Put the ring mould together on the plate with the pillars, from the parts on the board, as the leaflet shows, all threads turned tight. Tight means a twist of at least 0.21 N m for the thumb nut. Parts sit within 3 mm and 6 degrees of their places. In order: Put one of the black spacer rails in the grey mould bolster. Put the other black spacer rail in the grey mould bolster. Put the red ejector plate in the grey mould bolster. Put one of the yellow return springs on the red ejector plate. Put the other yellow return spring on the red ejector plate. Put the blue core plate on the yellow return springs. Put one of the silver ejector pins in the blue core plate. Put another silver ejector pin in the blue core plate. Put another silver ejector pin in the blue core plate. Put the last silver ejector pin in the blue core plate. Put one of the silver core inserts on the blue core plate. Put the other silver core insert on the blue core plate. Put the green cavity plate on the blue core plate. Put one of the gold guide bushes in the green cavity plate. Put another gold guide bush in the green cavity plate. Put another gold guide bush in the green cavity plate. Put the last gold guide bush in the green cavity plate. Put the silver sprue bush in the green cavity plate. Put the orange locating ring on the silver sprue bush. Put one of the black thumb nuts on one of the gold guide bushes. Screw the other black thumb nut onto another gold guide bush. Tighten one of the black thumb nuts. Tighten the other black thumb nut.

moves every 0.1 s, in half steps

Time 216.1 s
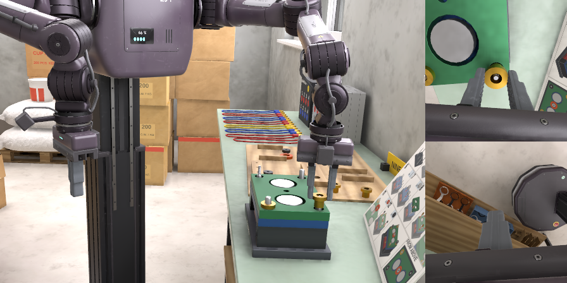C514 R439582458501600500440500580000e370485465 L563589479500600500598500482029e558492548

L500524503
L501522504
L501512504
hold
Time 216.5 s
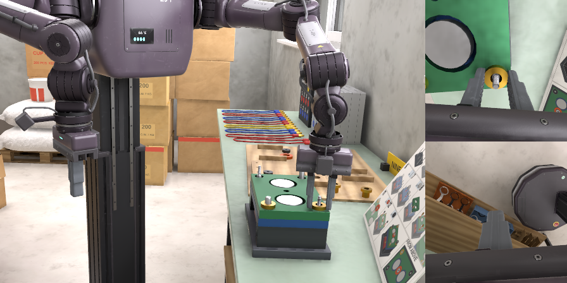C514 R439582458501600500440500580000e370485465 L563593479500600500598500482029e557495548

L499498504
hold
L500498503500500500515
hold
hold
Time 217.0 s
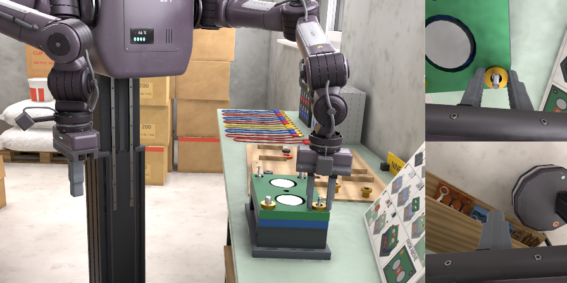C514 R439582458501600500440500580000e370485465 L563593479500600500598500482029e557495548

hold
hold
hold
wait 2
L499464504e501476496
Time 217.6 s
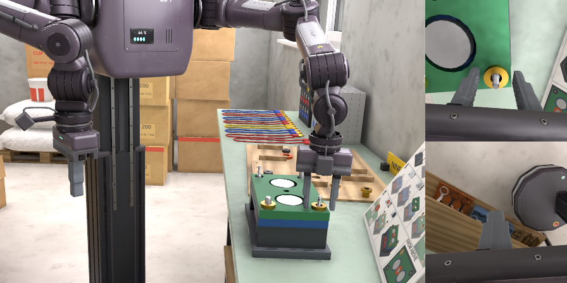C514 R439582458501600500440500580000e370485465 L563593479500600500598500482044e557495547

L501430507500500500504
L512424523
L526442545
L547468574
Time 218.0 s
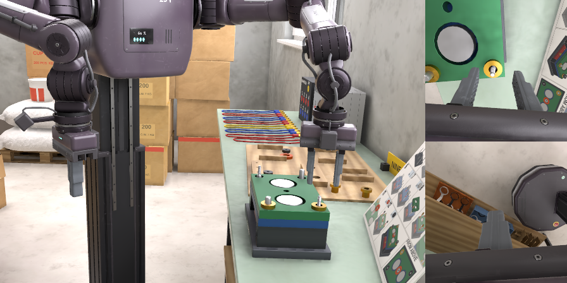C514 R439582458501600500440500580000e370486465 L564581481500600500598500482044e562486554

L565494600
L572514612
L572526612e535504590
L570532611e525504583
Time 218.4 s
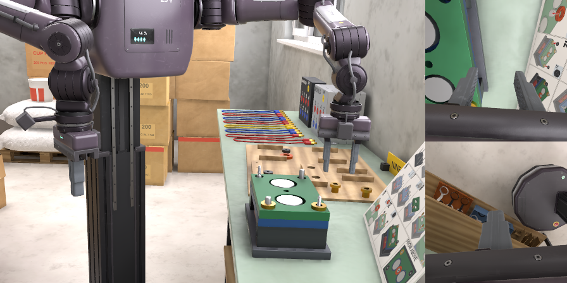C514 R439582458500600500440500580000e370485465 L578580502500600500598500482048e572485575

L569534607e519508580
L569538607e513510575
L569540607
L569542607
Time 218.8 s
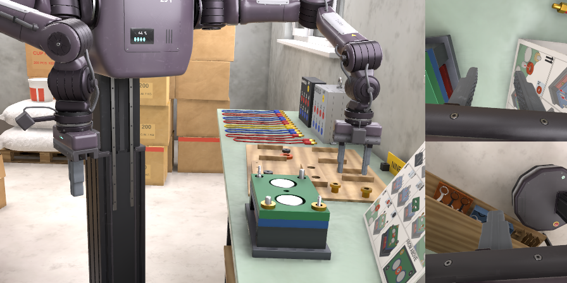C514 R439582458501600500440500580000e370485465 L596590528500600500598500482048e575487592

L568544605
L566544601
L562542597
L553536586
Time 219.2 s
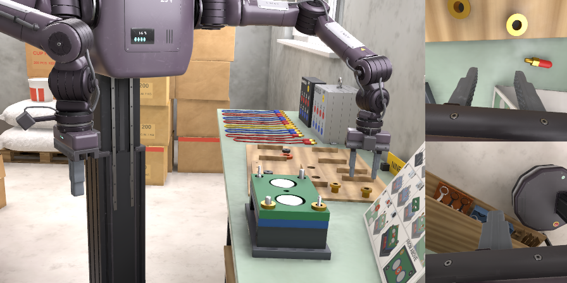C514 R439582458500600500440500580000e371485465 L611600551500600500598500482048e575491604

L542528569
L530520549
L519514532
L507506515
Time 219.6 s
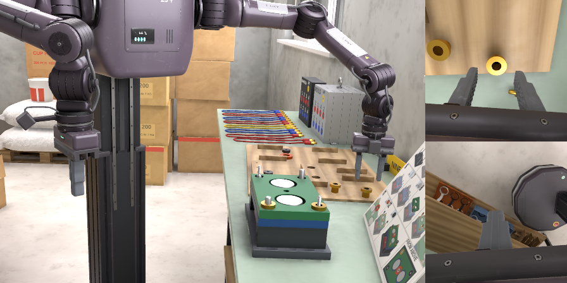C514 R439582458500600500440500580000e371485465 L618605562500600500598500482048e574494607

hold
hold
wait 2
L497498500
L497498497
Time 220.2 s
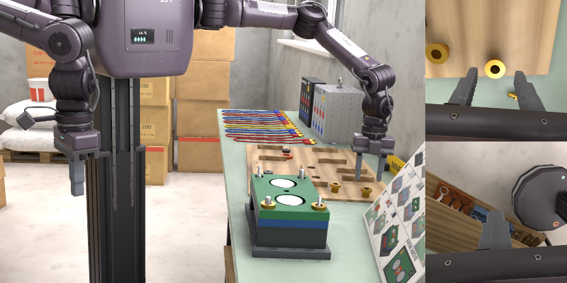C514 R439582458500600500440500580000e371485465 L619605563500600500598500482048e574494607

hold
hold
hold
L494520500
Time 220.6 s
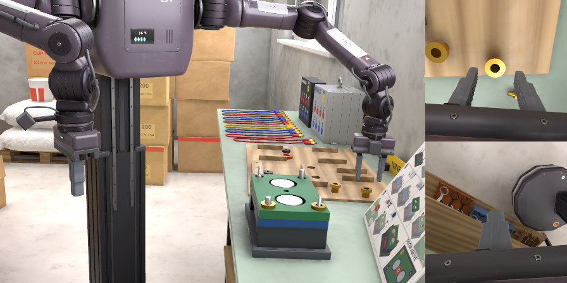C514 R439582458500600500440500580000e371485465 L619606562500600500598500482048e574494606

L493540499
L494538500
L497524500
L497512500
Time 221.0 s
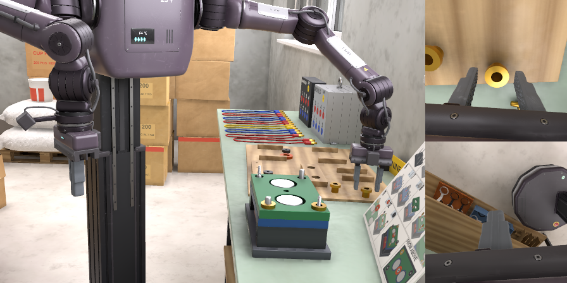C514 R439582458500600500440500580000e371485465 L618613562500600500598500482048e574498603

hold
hold
L497498503500500500474
L499498501
hold
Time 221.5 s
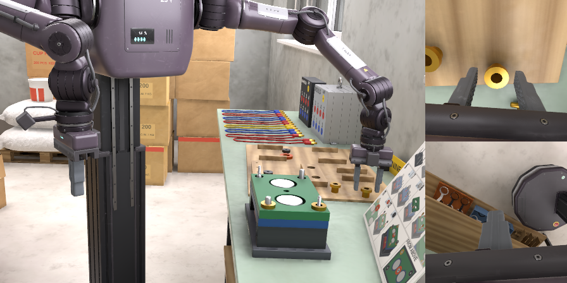C514 R439582458500600500440500580000e371485465 L618613562500600500598500482046e574498603

hold
hold
hold
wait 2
L497462500
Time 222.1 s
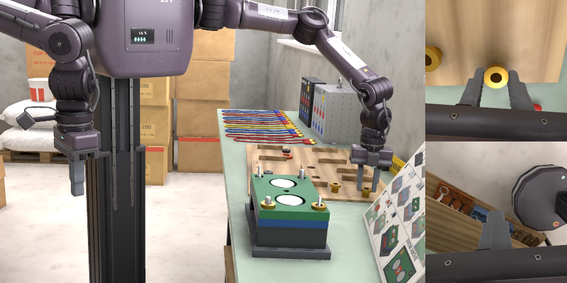C514 R439582458500600500440500580000e371485465 L618613562500600500598500482031e574498603

L496426501
L489414497
L474424489
L450446471
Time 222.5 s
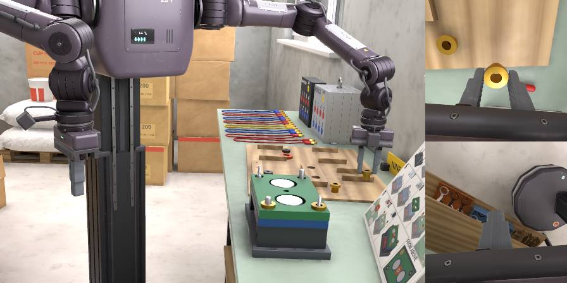C514 R439582458500600500440500580000e371485465 L617599561500600500598500482031e574491611

L425468454
L410486446
L409498444e504496482
L416506451e504500473
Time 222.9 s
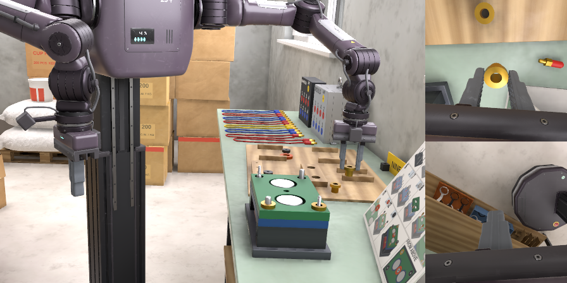C514 R439582458500600500440500580000e371486465 L598594550500600500598500482031e574490611

L430508460e505502472
L449508472e505504474
L467504482e503502480
L483500492
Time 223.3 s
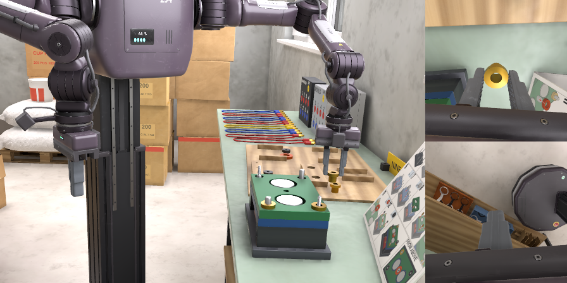C514 R439582458500600500440500580000e371486465 L587596543500600500598500482031e574491607

hold
L499500501
hold
hold
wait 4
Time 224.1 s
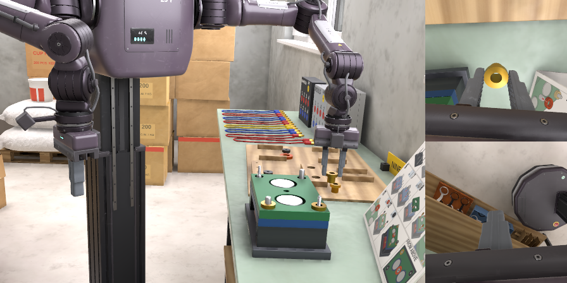C514 R439582458500600500440500580000e371485465 L586596542500600500598500482031e574491606

B499496503
B496485513
L497498503 B493470526
B491457536
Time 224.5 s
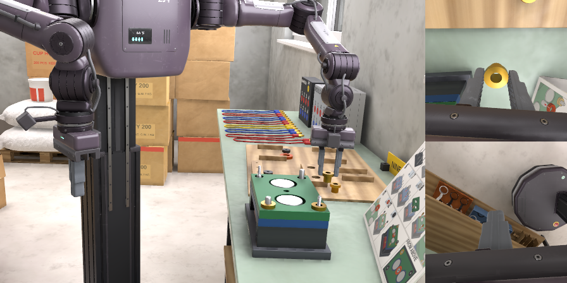C514 R440581456500600500437500578000e369485460 L583597546499600500599501486031e567491609

L487492496500500497500 B490451540
B490452540
B491459535
B494472524
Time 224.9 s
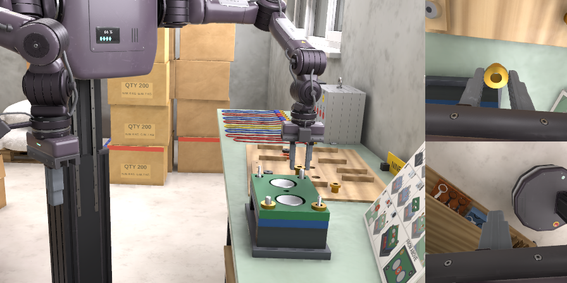C514 R432582446501600500428501570000e365485442 L564595552501600500600499497031e544491614

B498489511
hold
L506502508
hold
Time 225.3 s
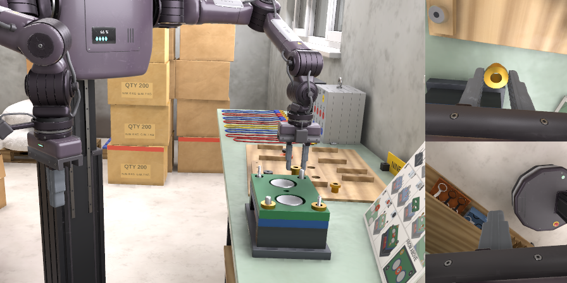C514 R434582445500600500427500568000e365485439 L564597554500600500600500500031e540491615

hold
hold
hold
hold
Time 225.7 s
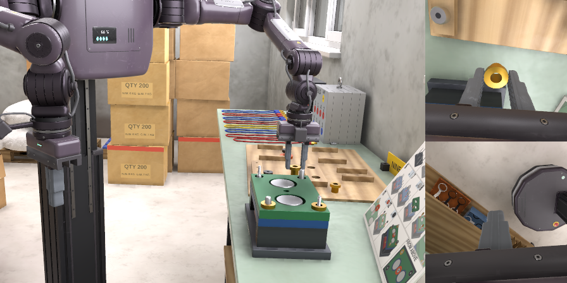C514 R433582445501600500427500568000e365485440 L563596554500600500600500499031e541491615

hold
hold
L477480483
L453460462
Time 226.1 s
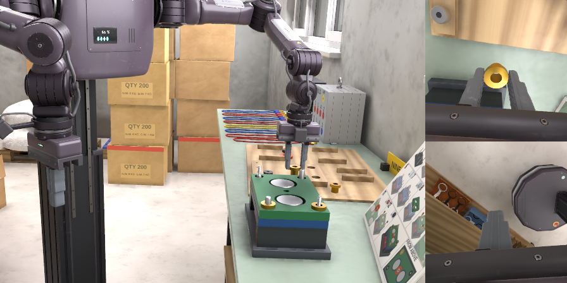C514 R434582445500600500427500568000e365485440 L562595552500600500600500500031e540490615

L437450447
L433448443
L433448440
L433454443e511482452
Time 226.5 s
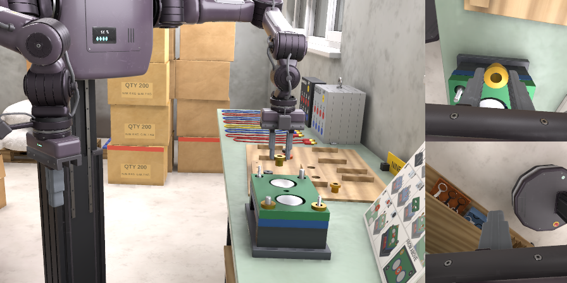C514 R433582445500600500427500568000e365485440 L550585542501600500600499499031e542488609

L439462448e509482448
L447472457e507480448
L461486468e505482460
L476500482e503490472
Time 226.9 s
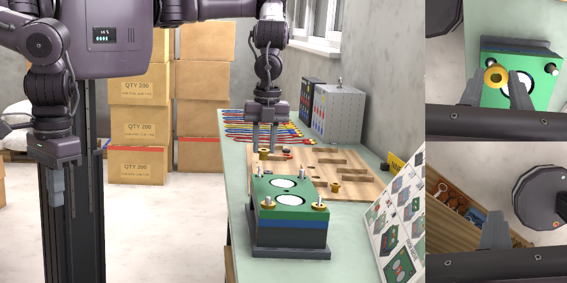C514 R433582445500600500427500568000e365485440 L537578530501600500600499499031e544484599

L487504493e501496484
Le500498489
hold
hold
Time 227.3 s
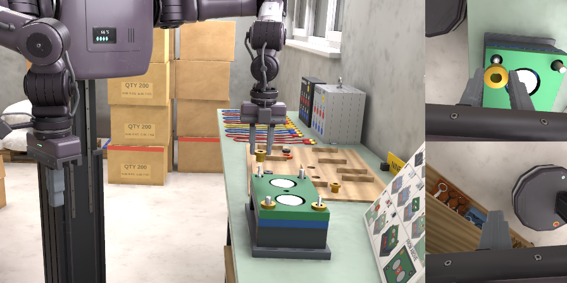C514 R434582445500600500427500568000e365485440 L535579529500600500600500499031e544483597

hold
hold
hold
L500498503
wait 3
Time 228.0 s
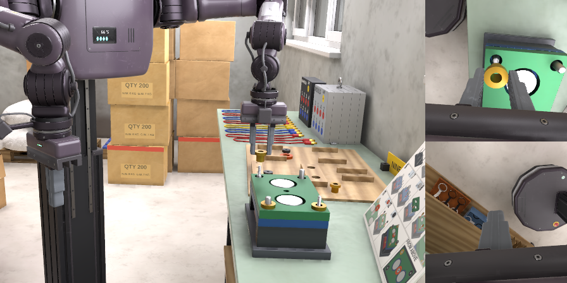C514 R433582445500600500427500568000e365485440 L536579529500600500600500499031e544483597

L500512503
L499524501
L499528501
L499524501
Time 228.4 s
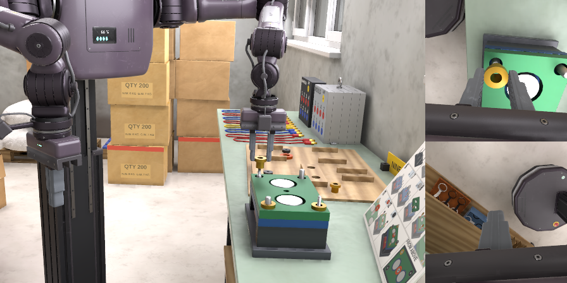C514 R433582445500600500427500568000e365485440 L536583529500600500600500499031e544485596

L499524501
L499524501
L499524504
L499526504
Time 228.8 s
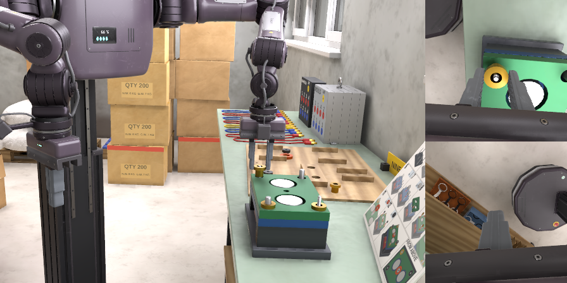C514 R433582445500600500427500568000e365485440 L535589529500600500600500499031e544488595

L500524503
L500522503
L499514504
hold
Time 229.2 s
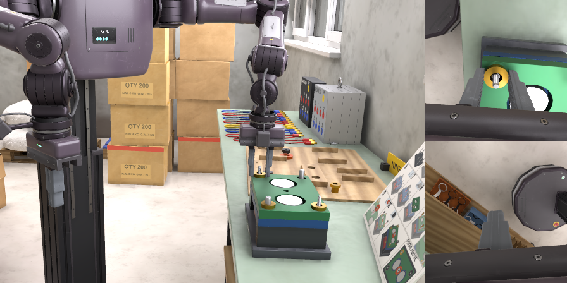C514 R433582445501600500427500568000e365485440 L535593529500600500600500499031e544490594

hold
L499500504500500500513
hold
hold
hold
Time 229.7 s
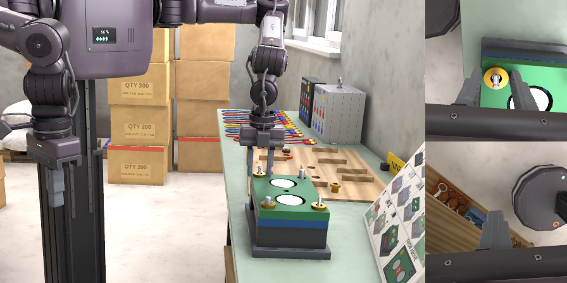C514 R433582445500600500427500568000e365485440 L535593529500600500600500499044e544490594

hold
hold
L500498500
hold
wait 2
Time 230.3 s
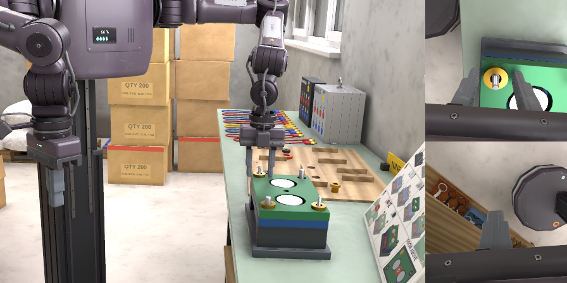C514 R433582445500600500427500568000e365485440 L536593529500600500600500499044e544490594

L499464501
L501430504500500500504e499464513
L517428514e497464525
L536446529
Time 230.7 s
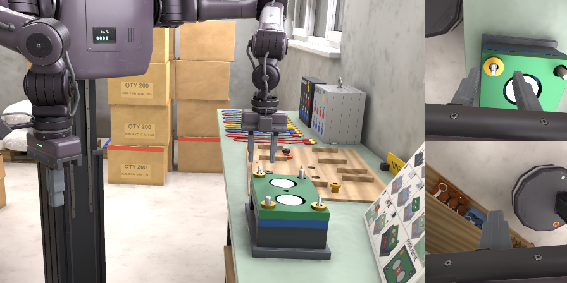C514 R434582445500600500427500568000e365485440 L536584529500600500600500499044e544484598

L563478545
L584506557
L590524563
L588532561e495510528
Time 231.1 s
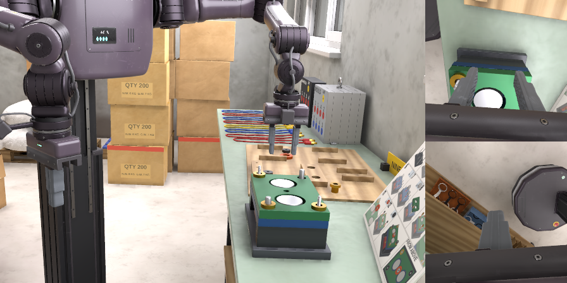C514 R434582445500600500427500568000e365485440 L554582541500600500600500499048e542485609

L585536559e496508518
L585538559e499508507
L584540557
L583542559
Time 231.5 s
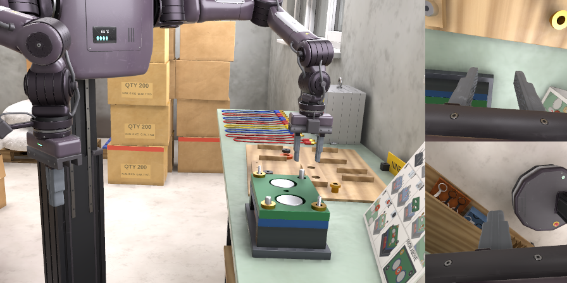C514 R434582445501600500427500568000e365485440 L573590553500600500600500499048e541487612

L583546559
L581544554
L573540549
L560534542
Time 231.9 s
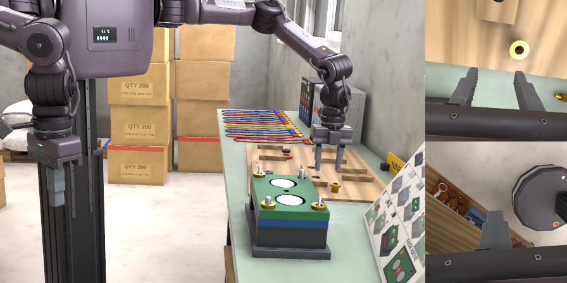C514 R434582445500600500427500568000e365485440 L591601565500600500600500499048e542492608

L543526531
L527516521
L513506513
hold
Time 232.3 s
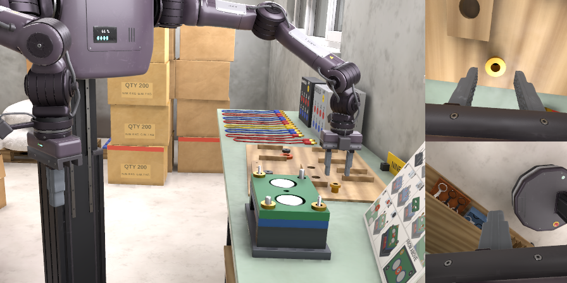C514 R434582445500600500427500568000e365485440 L598605570500600500600500499048e543496603

L497498500
hold
hold
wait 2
L494498500
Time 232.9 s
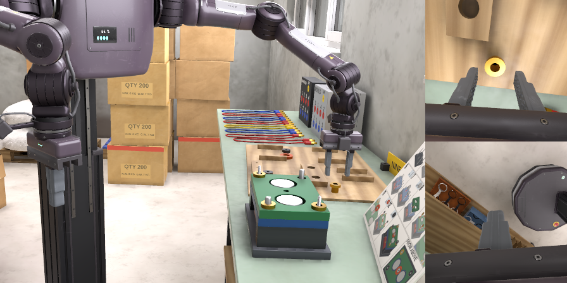C514 R434582445500600500427500568000e365485440 L598605570500600500600500499048e543496603

hold
hold
hold
L497520500
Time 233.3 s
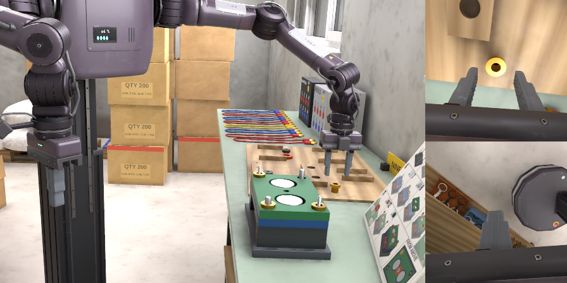C514 R434582445500600500427500568000e365485440 L598605570500600500600500499048e543495604

L497540500
L499538501
L499524501
L496512501
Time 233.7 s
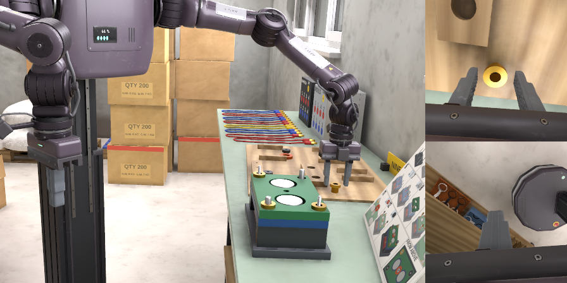C514 R434582445500600500427500568000e365485440 L598613570500600500600500499048e543500600

hold
hold
L499498501500500500474
hold
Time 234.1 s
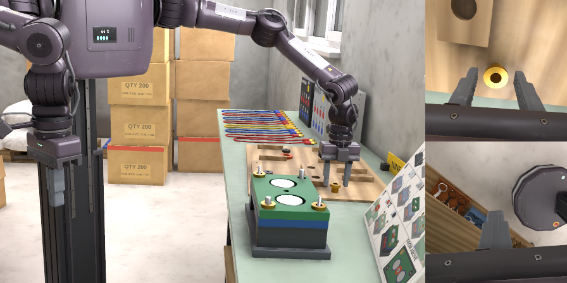C514 R434582445500600500427500568000e365485440 L598613570500600500600500499048e543501600

hold
hold
hold
hold
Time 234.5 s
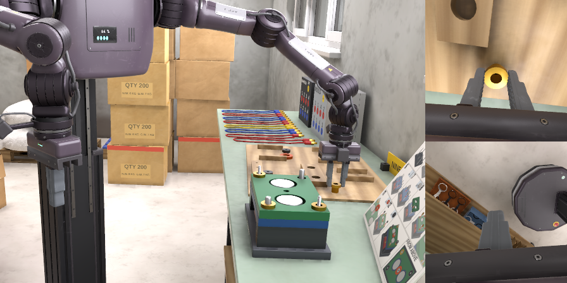C514 R434582445500600500427500568000e365485440 L598613570500600500600500499029e543501600

hold
hold
L497496500500500500492
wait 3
L497462500
L496426499
